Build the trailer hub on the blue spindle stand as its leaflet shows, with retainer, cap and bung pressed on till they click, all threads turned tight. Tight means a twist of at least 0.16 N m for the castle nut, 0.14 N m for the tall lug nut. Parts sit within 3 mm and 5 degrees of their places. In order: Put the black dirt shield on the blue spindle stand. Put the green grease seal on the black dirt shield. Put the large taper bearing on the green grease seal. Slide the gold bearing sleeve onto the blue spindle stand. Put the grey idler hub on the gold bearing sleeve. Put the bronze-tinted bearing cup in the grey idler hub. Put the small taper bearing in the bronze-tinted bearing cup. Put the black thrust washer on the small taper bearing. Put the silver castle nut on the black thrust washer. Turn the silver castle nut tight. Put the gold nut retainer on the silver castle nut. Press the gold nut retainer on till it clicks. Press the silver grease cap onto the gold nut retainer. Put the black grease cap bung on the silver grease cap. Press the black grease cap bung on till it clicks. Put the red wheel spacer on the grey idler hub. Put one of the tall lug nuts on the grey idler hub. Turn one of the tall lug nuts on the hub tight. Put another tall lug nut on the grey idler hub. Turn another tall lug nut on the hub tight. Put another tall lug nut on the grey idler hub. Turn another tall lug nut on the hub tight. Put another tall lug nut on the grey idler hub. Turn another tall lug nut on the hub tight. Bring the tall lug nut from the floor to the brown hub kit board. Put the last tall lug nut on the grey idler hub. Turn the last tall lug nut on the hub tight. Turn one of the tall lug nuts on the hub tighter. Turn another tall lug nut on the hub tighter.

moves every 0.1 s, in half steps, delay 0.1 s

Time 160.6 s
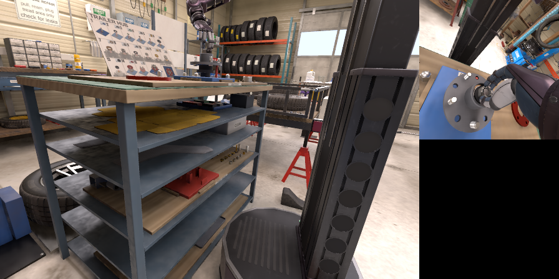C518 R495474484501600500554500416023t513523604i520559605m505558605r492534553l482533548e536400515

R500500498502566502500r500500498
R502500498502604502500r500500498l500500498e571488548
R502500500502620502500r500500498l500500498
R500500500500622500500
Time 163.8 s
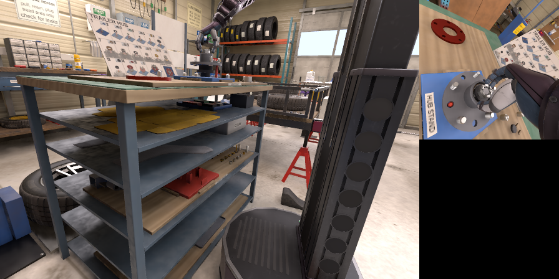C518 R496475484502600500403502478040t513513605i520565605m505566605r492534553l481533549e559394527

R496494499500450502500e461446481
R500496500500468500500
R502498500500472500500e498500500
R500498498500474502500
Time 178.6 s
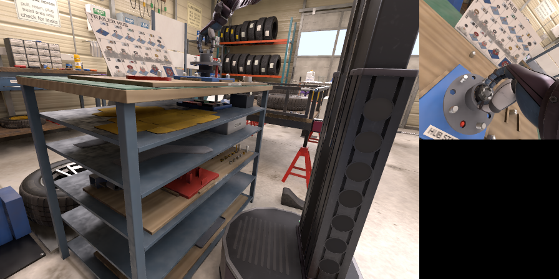C518 R495475483500600500414500551041t513512605i520566605m505566606r492534551l482533547e550403523

R506498501500376500500r500500502l500500501
R503500497498376500500
R499498494498388500500r500500502l500500501
R495494497497420503500l500500501
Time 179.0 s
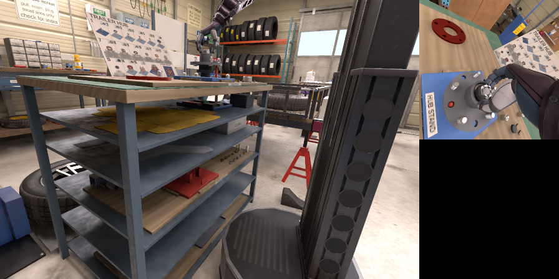C518 R496475483502600501403502477041t513513605i520566605m505566606r492533554l482533548e558394527

R496496499500452502500l500500501e466450485
R500498500500470500500r500501501e485480493
R502498500500474500500l501500501e495500497
R500498498500474502500
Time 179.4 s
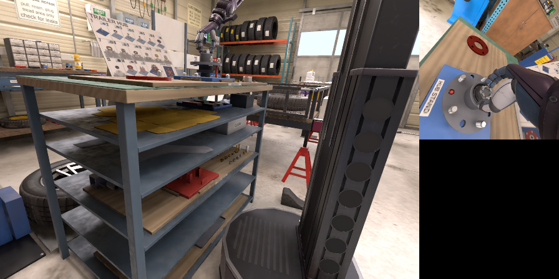C518 R495475483501600501420501440041t513513605i520566605m505566606r492533555l482533549e552384524

R499498496500472502500
R499498494500472500500
R503500497500472500500
R503500497500470500500
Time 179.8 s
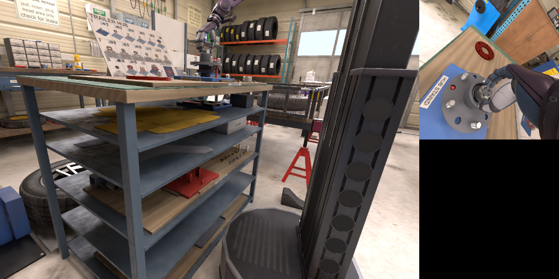C518 R495475484500600500431500427041t513513605i520566605m505566606r492534556l482533550e555389526

R502500498500444498500
R500500498500412500500t500504500i500496500m500496500e472544486
R499500496500388500500t500506500i500495500m500494500
R499498496498376502500i500495500
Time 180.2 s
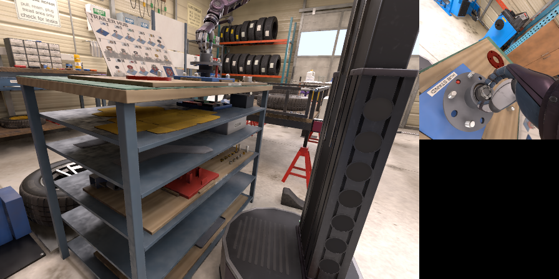C518 R496475484501600501469501405037t513514605i520564605m505564606r492534556l482533550e552398524

R499500496500374500500t500505500i500495500m500494500e416520453
R500498498500382500500t500505500i500495500
R500498498502450500500t500505499i500497500m500497499r500500499e460494477
R502500498502534498500t501511497i499495499m500494498r500500498l500500498
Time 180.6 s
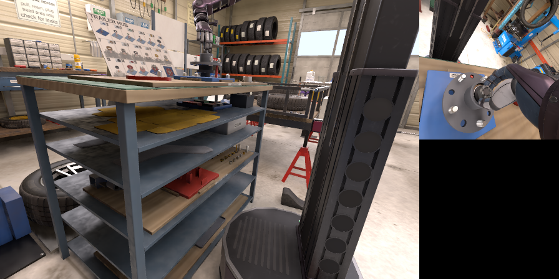C518 R495475483500600499537500407026t513520605i520558605m505558606r492534556l482533550e541401518

R504500501502598498500t501513496i499493498m500493497r500500497e561482540
R506500501502620500500t501511497i499494498m500496498l500500498
R504498499502624500500t503511498m500496499r500500498l500500498
R502498498502622500500t504511497i499493498m500495498r500500498e561458532
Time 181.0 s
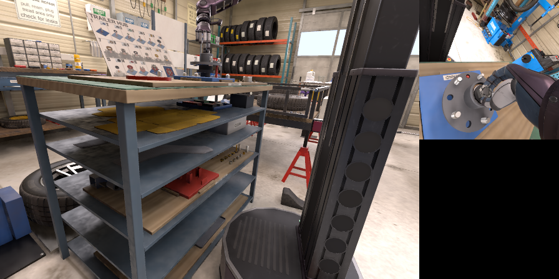C518 R495475484500600500497500400020t510523604i520557605m505555604r492534553l482533548e548398522

R503498497500596502500t505513497i499492498m500494498r500500498l500500498
R503498497498564502500t505511497i499493498m500495498r500500498
R503498495498538502500t504510498i499494499m500496499r500500498l500501498
R501498494500528500500t504508498i499495499m500497499r500500498
